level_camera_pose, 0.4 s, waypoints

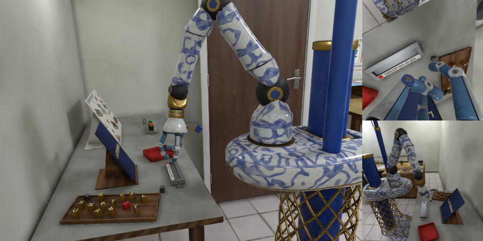R -52 412 969, -13 97 -22, -68 -25 -69, 33, tips 0 28 103, 19 12 146, -19 11 146. Base. Camera 523, -1 27 96, 100 5 0
R487603492487597478432475431033t500500500i500500500m500500500 B500500500

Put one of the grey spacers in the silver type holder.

R484605489488592462402483490033t500500499
